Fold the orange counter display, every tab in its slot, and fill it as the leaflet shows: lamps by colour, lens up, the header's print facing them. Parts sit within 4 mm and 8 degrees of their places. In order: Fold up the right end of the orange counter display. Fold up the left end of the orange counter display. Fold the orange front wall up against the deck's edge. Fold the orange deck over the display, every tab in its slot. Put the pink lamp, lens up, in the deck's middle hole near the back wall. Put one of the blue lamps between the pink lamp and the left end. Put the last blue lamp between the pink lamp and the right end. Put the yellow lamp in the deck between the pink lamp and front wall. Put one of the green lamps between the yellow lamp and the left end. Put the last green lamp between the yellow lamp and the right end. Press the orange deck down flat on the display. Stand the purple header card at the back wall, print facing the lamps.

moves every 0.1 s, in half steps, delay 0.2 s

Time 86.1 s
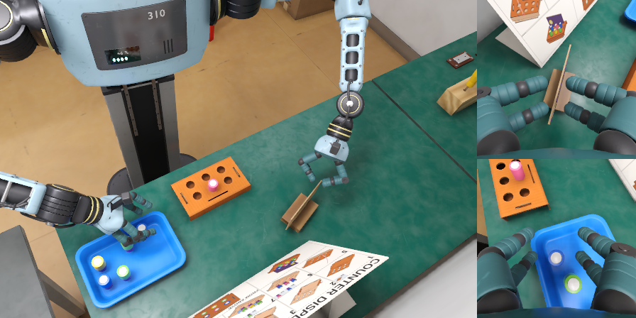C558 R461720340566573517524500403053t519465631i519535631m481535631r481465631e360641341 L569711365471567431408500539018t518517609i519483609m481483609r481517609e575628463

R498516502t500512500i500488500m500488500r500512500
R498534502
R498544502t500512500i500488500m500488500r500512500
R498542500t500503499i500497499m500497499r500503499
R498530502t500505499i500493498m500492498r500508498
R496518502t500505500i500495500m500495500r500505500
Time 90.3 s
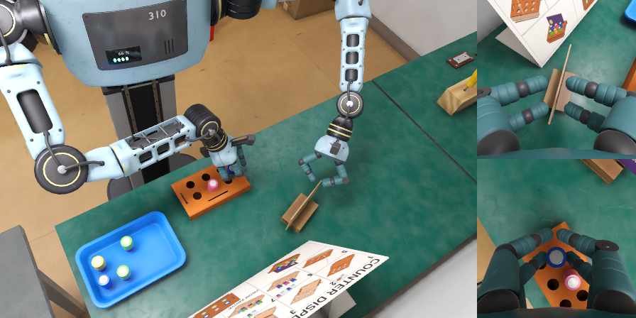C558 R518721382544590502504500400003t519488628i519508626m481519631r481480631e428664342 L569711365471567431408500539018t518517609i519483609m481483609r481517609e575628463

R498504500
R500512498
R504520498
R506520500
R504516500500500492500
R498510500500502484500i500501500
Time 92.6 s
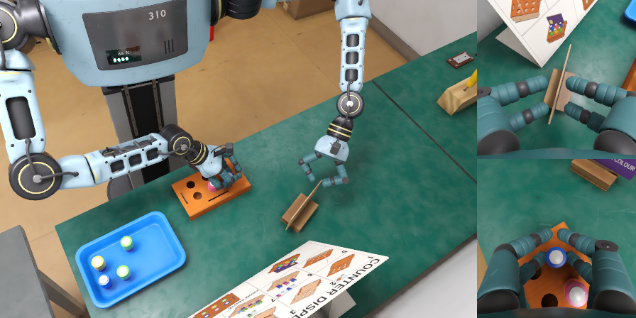C558 R516729380568573503504500400007t519487629i519510628m481519630r481480631e413672344 L569711365471567431408500539018t518517609i519483609m481483609r481517609e575628463

Rr500492500
Rt500497500m500504500r500496500
Rm500501500r500499500
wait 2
R496472502t500493500i500507500m500507500r500493500
R492448496
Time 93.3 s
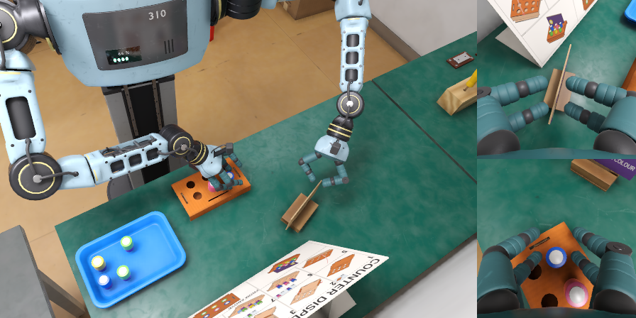C558 R516729380568573503504500400040t519472631i519528631m481528631r481472631e413672344 L569711365471567431408500539018t518517609i519483609m481483609r481517609e575628463

R472438476500504502500i500506500e478470470
R449448449500508504500e452462463
R427464427500512504500e426460463
R413480413500514504500e408458467
R405490405500516506500e400456473
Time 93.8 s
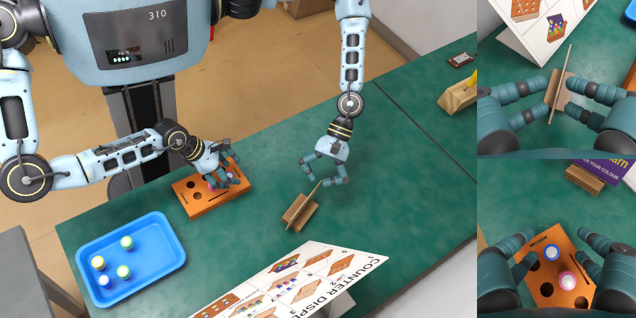C558 R513720377567574501502500400053t519465631i519534631m481534631r481465631e409668340 L569711365471567431408500539018t518517609i519483609m481483609r481517609e575628463

R403494403502516506500e396452481
R403494401502516506500e398448489
R403494401502516506500e400444497
R401494401500516506500e404442503
R401494401500518506500e408440509
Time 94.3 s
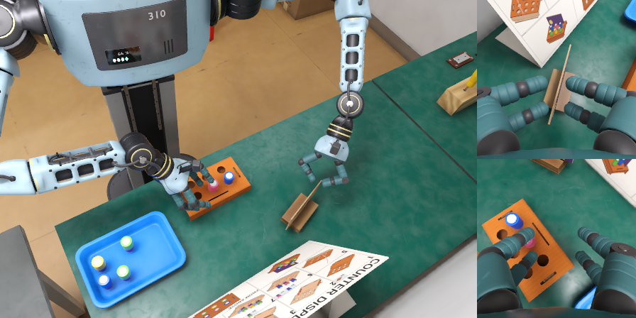C558 R494717358565576495491501400053t519465631i519535631m481535631r481465631e388659334 L569711365471567431408500539018t518517609i519483609m481483609r481517609e575628463

R401494401500518508500
R401494401502518508500
R401494401502516506500
R403494401500516506500
R403494401500516506500
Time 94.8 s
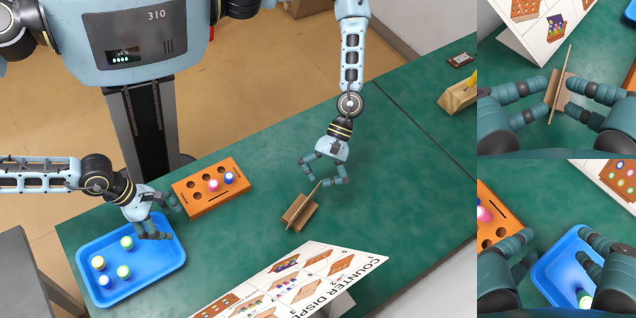C558 R474716336560579488479501402053t519465631i519535631m481535631r481465631e369647336 L569711365471567431408500539018t518517609i519483609m481483609r481517609e575628463

R403494401500516506500
R405494405500516506500e460460525
R411500411500516506500
R433518433500512504500
R457534457500508504500
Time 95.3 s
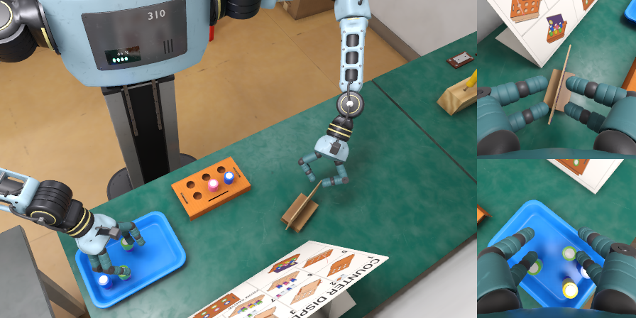C558 R454715316555582482468501405053t519465631i519535631m481535631r481465631e357637342 L569711365471567431408500539018t518517609i519483609m481483609r481517609e575628463

R476532480500504502500
R490518492
hold
hold
hold
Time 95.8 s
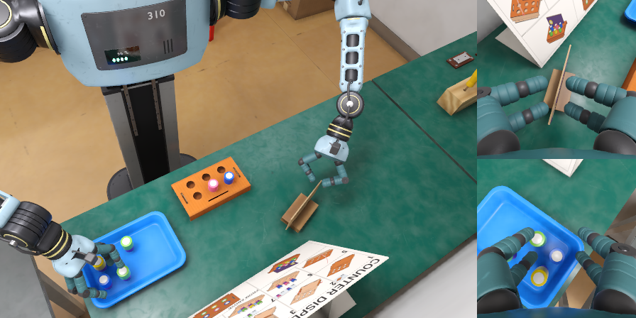C558 R445720306552583480463500407053t519465631i519535631m481535631r481465631e355636344 L569711365471567431408500539018t518517609i519483609m481483609r481517609e575628463

R498516502t500506500i500494500m500494500r500506500
R496532504t500512500i500488500m500488500r500512500
R496544504t500512500i500488500m500488500r500512500
R498542504t500512500i500488500m500488500r500513500
R498530502t500503499i500496499m500496499r500504499
R498518502t500506498i500491497m500490497r500509497
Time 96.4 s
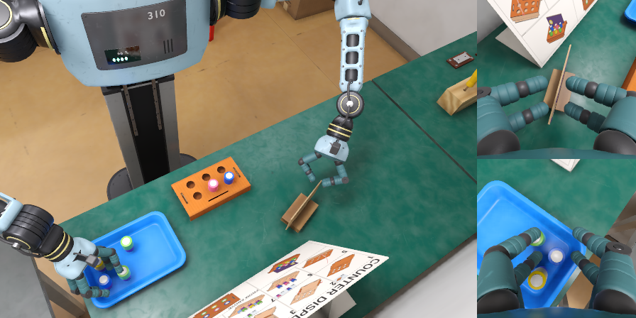C558 R444724306552583479463500407035t519475631i519526631m481526631r481474631e356638343 L569711365471567431408500539018t518517609i519483609m481483609r481517609e575628463

Rt500501499i500498499m500497499r500503499
Rt500505499i500493498m500492498r500508498
Rt500507498i500490497m500487496r500513496
Rt500508498i500488496m500485495r500515495
hold
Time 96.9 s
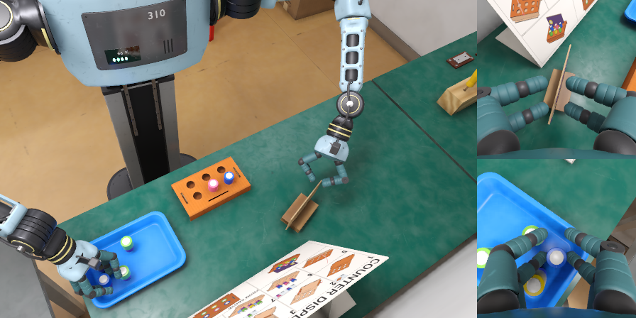C558 R444728306552583479463500407019t519482630i519517630m481520630r481480630e357640342 L569711365471567431408500539018t518517609i519483609m481483609r481517609e575628463

Ri500496499
hold
hold
R498472502t500499501i500501501m500487496r500514496
R500442504r500513496
R510418512500500502500m500488496
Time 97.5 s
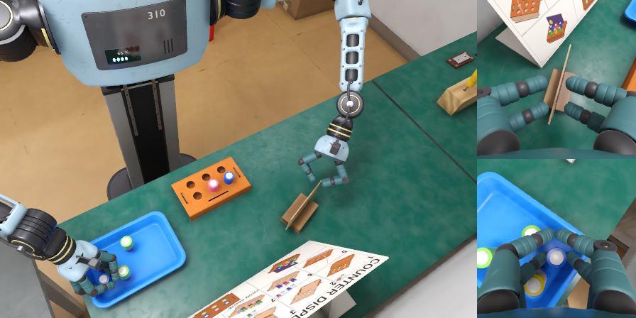C558 R444728306552583479463500407000t519490628i519506626m481519630r481481630e357640342 L569711365471567431408500539018t518517609i519483609m481483609r481517609e575628463

R526414528t500494502i500510504m500497500r500502500
R547438553502500506500t500494502m500496501r500503501e510484486
R567466575504500510500t500495502e534502468
R581488589506500512500m500494500r500505500
R585498595506500512500r500506499
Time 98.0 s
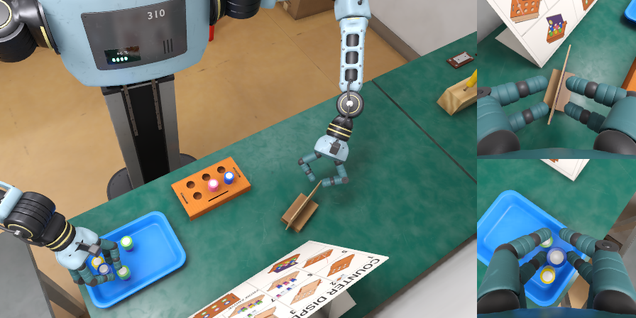C558 R448715310551584479463500407012t519485630i519513630m481520631r481480631e355635344 L569711365471567431408500539018t518517609i519483609m481483609r481517609e575628463

R587500597506500512500m500494498
R587500597506500512500m500493498r500507498
R587500599506500512500e607538455
R585500597504500512500m500492497r500508497e617536462
R585500597504500512500e624536470
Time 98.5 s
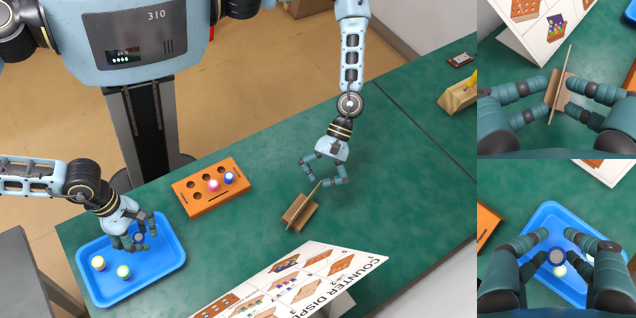C558 R465714329542589483463500407017t519483631i519516631m481520632r481480632e369641334 L569711365471567432408500539018t518517609i519483609m481483609r481517609e575628463

R585502597506500512500m500491497r500509497e630538480
R587500599506500512500e636538492
R585502597506500512500m500490497r500510497e638534504
R581506595506498512500e632530516
R573514587504498510500r500511496e620530526
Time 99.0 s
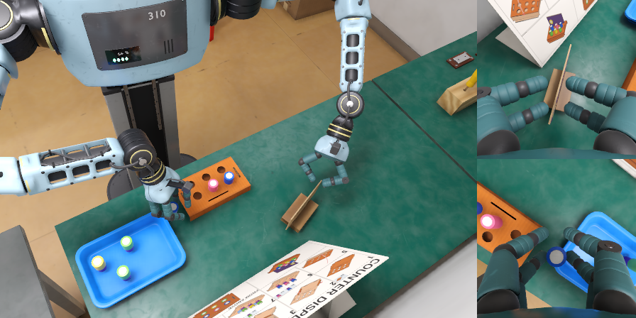C558 R483715349534593486462500407017t519483631i519516631m481520632r481480632e395649328 L569711365471567431408500539018t518517609i519483609m481483609r481517609e575628463

R551528563m500489496e584526525
R528538536502500502500r500512496
R508534516m500488496
Rr500512496
R498506502500500500500m500487495r500513496
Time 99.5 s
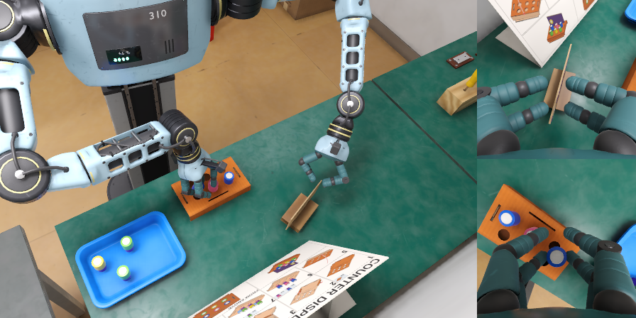C558 R497719365527596489463500407017t519483631i519516631m481520632r481481632e417655332 L569711365471567431408500539018t518517609i519483609m481483609r481517609e575628463

hold
Rm500486495
Rr500514495
Rm500486495
R498504500m500485495r500515495
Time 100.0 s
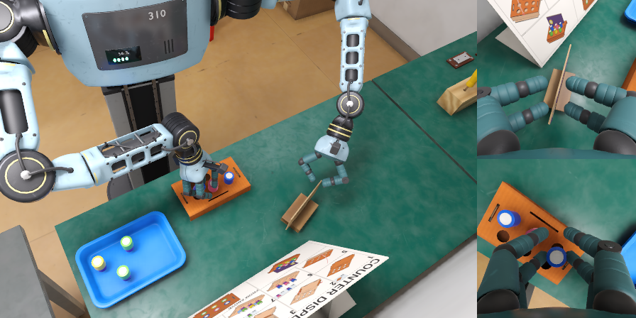C558 R497721366527596489463500407017t519483631i519516631m481519631r481481632e418657333 L569711365471567431408500539018t518517609i519483609m481483609r481517609e575628463

R500512498
R502518498
R506520496500500498500m500484494r500516494
R502516498498500492500
R496510500492500484500m500483494r500517494
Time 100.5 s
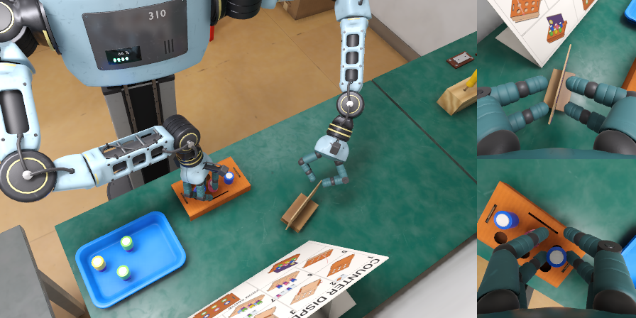C558 R498724365527596489463500407017t519483631i519516631m481519631r481481632e418657334 L569711365471567431408500539018t518517609i519483609m481483609r481517609e575628463

R488506504488500474500
R482504508486500466500e442534511
R480506508486500464500m500482493r500518493e432542519
R482510508488500468500e436544523
R486514506490500478500m500481493e452536523
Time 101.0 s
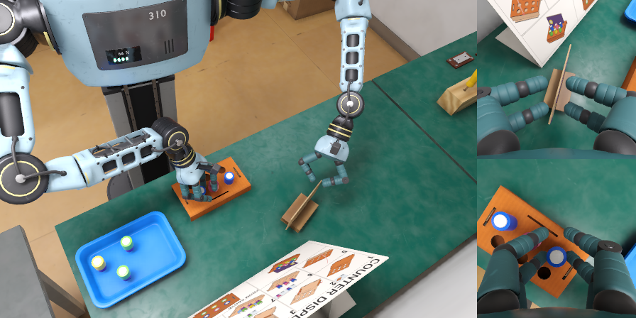C558 R497726365541590484463500407017t519483631i519516631m481519631r481481631e412660334 L569711365471567431408500539018t518517609i519483609m481483609r481517609e575628463

R492518502494500488500r500519493e468530522
R496514500e482520516
Rm500480493
R496504500r500520493
Rm500480492
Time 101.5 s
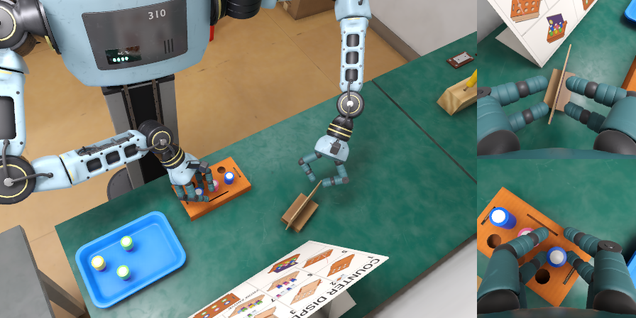C558 R496728366551583479463500407017t519483631i519516631m481519631r481481631e403668339 L569711365471567431408500539018t518517609i519483609m481483609r481517609e575628463

Rm500479492
R498502500r500521492
R498500500
Rm500478492
Rm500478491r500522492
hold
Rm500477491r500523491
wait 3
Rt500499500i500502500
Rt500489500i500512500m500488493r500513493
Rm500489493r500511493
Rm500491494r500509494
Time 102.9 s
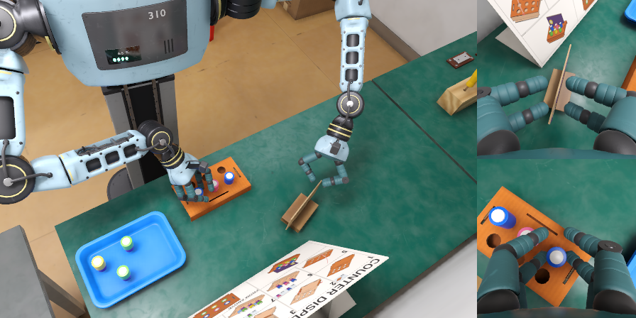C558 R495728366551583479463500407019t519482631i519518631m481519632r481481632e402668339 L569711365471567431408500539018t518517609i519483609m481483609r481517609e575628463

R498498502m500492495r500508495
Ri500501500m500494497r500506497
Rm500495498r500505498
Rm500496499r500503499
Rm500498499r500502499
Rm500499500r500501500
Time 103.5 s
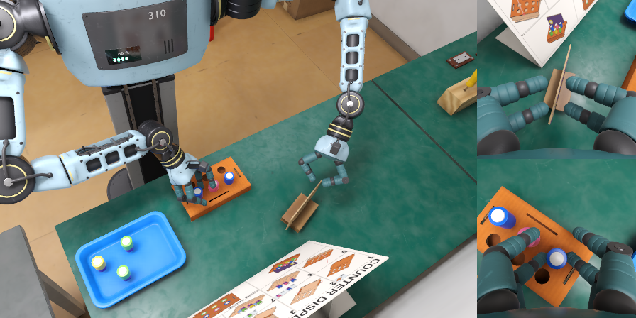C558 R496728366551583479463500407040t519472631i519528631m481520629r481480629e402668339 L569711365471567431408500539018t518517609i519483609m481483609r481517609e575628463

Rm500501500r500499500
Rm500502501r500498501
Rm500503501r500497501
R498494500t500494500i500506500m500511502r500489502
R498472500t500493500i500507500m500512502r500488502e488506506
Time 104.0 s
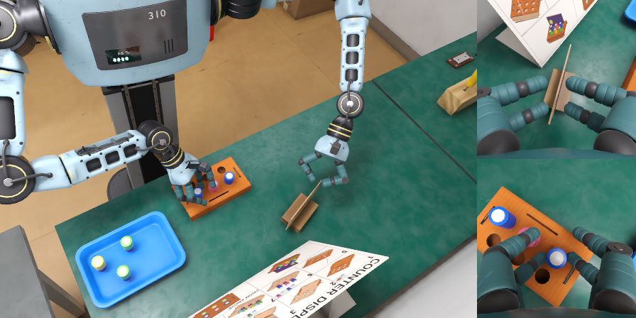C558 R496728366551583479463500407040t519472631i519528631m481521629r481479629e402668339 L569711365471567431408500539018t518517609i519483609m481483609r481517609e575628463

R492452496m500511501r500489501e480504504
R470444480498506498500e458492495
R447450457498510496500m500503500e436478487
R423464437496516494500e408466489
R407478425496520492500e390460497
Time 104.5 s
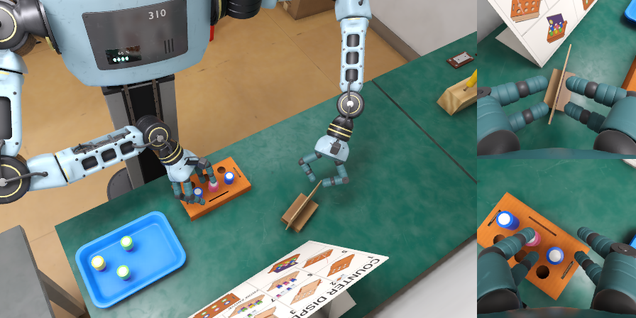C558 R494722365551583479462500407053t519465631i519534631m481534631r481466631e399668340 L569711365471567431408500539018t518517609i519483609m481483609r481517609e575628463

R399488419494522492500e382454504
R395492417494522494500
R395492415494520494500
R397492415494522494500
R397492415494522494500
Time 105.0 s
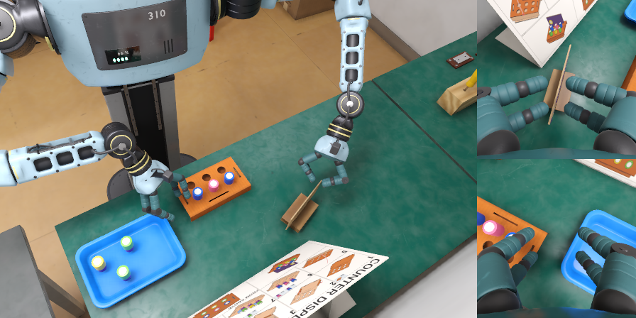C558 R476717349552580470450500413053t519465631i519535631m481535631r481465631e377660339 L569711365471567431408500539018t518517609i519483609m481483609r481517609e575628463

R397492417494522494500e409432539
R395492417496522494500
R397492417496522494500
R399494419494522494500
R409500425494520494500
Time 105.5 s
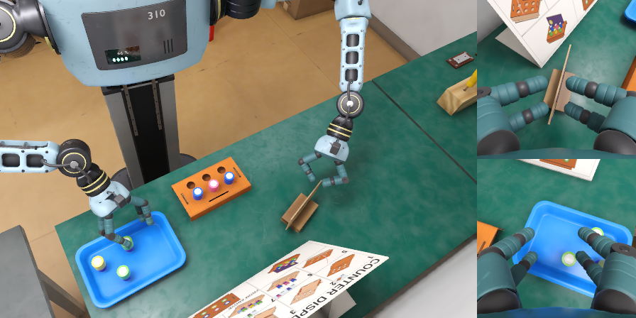C558 R455716331550576459438500422053t519465631i519535631m481535631r481465631e356647347 L569711365471567431408500539018t518517609i519483609m481483609r481517609e575628463

R431520445496514496500
R456534467
R478530486
hold
hold
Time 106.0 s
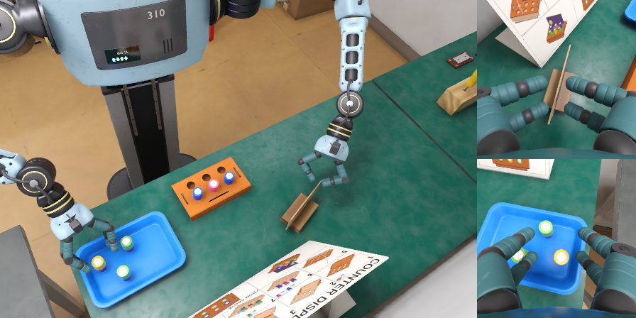C558 R438717317548573452429500430053t519465631i519535631m481535631r481465631e347638354 L569711365471567431408500539018t518517609i519483609m481483609r481517609e575628463

hold
R500502502t500501500i500499500m500499500r500501500
R500518500t500512500i500488500m500488500r500512500
R502534498
R502542500t500512500i500488500m500488500r500512500
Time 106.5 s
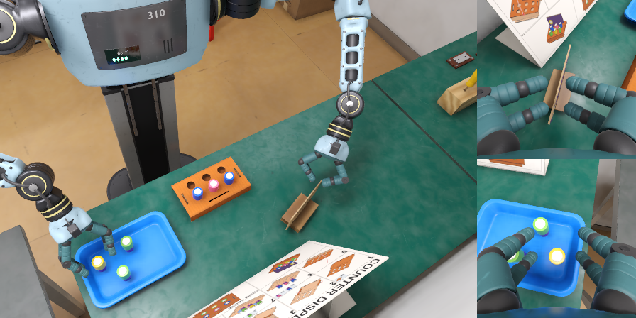C558 R437720316547573451428500430052t519466631i519534631m481534631r481465631e347639354 L569711365471567431408500539018t518517609i519483609m481483609r481517609e575628463

R500540500t500502500i500495500m500495500r500505500
R498530502t500505499i500494499m500493499r500506499
R498518502t500505500i500496500m500495500r500504500
Ri500495500r500505500
Rt500501499i500497499m500496499r500504499
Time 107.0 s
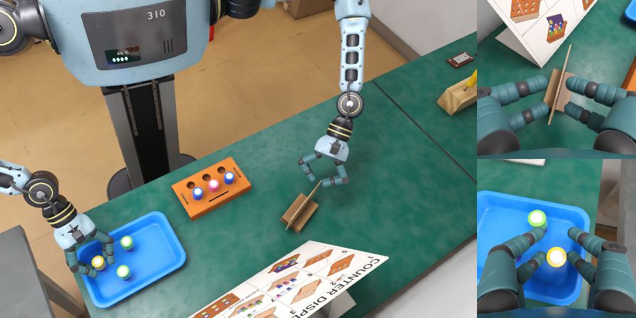C558 R438727316548573451428500430025t519479631i519521631m481521631r481479631e349643353 L569711365471567432408500539018t518517609i519483609m481483609r481517609e575628463

Rt500503498i500493498m500491497r500509497
Rt500506497i500488495m500485494r500514495
Ri500490496r500514495
hold
Ri500498499
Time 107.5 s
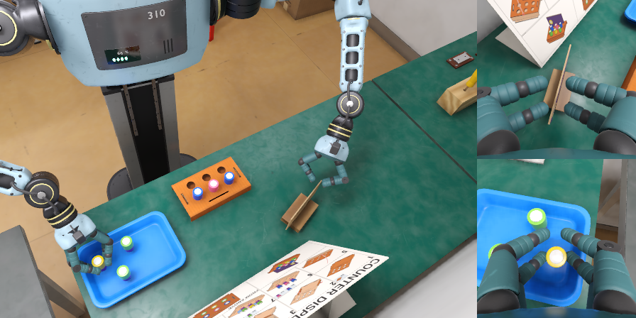C558 R438728316547573451428500430008t519486629i519511628m481519631r481480631e350644353 L569711365471567431408500539018t518517609i519483609m481483609r481517609e575628463

hold
hold
R500470502
R502440504
R512418514500496500500
R526416528502492502500
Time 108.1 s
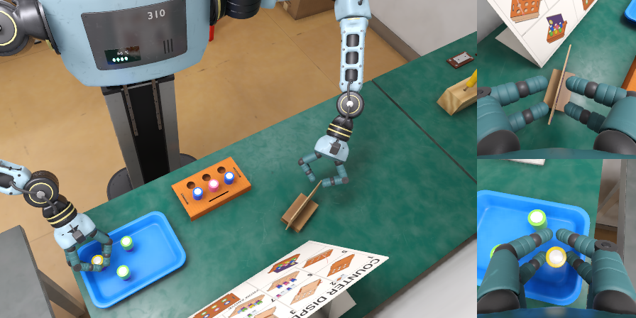C558 R438726316547573451428500430003t519488628i519507626m481519631r481480631e349643353 L569711365471567431408500539018t518517609i519483609m481483609r481517609e575628463

R549438551502486506500
R571466571504480508500
R585488585506476510500
R591498591506474510500
R591500595506474510500e575560451
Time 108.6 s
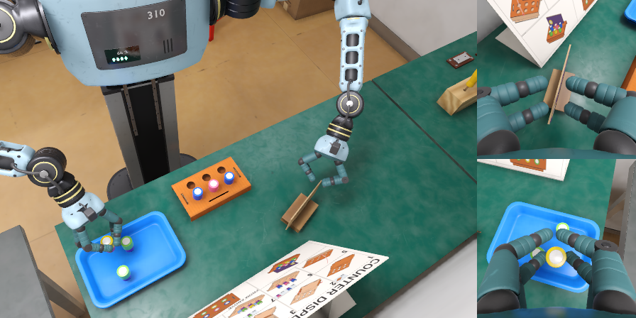C558 R447713325549576456434499425003t519488628i519507626m481519631r481480631e349640352 L569711365471567431408500539018t518517609i519483609m481483609r481517609e575628463

R591500595506474510500
R591500595506474510500
R591500595506474512500
R591500595506474512500e616558466
R591500593506474510500e622550474
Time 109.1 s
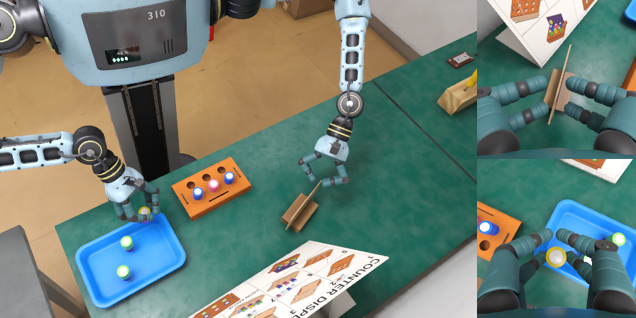C558 R466714344549581469450497414003t519488628i519507626m481519631r481480631e364653343 L569711365471567431408500539018t518517609i519483609m481483609r481517609e575628463

R591500593506474510500e626544482
R591500593508474510500e628540492
R591500595508474510500e630534502
R589500593506474510500e630528512
R587504591506474510500e624522520
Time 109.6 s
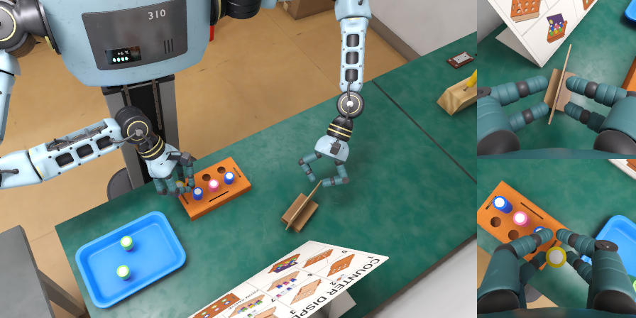C558 R486714364547586481467498406003t519488628i519507626m481519631r481480631e390664338 L569711365471567431408500539018t518517609i519483609m481483609r481517609e575628463

R579510583506476508500e610518525
R555526561504484506500
R530538534
R510534516502496500500
hold
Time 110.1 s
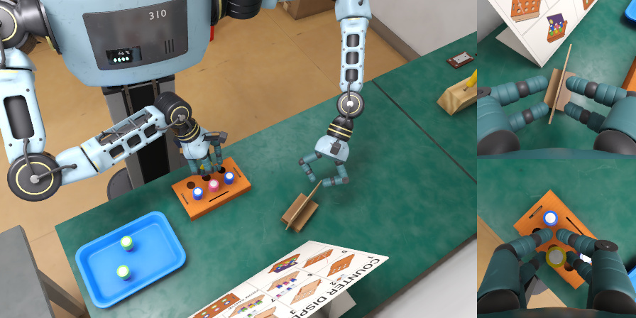C558 R502717381543590491482499402003t519488628i519507626m481519631r481480631e414669342 L569711365471567431408500539018t518517609i519483609m481483609r481517609e575628463

hold
R498502500
hold
hold
hold
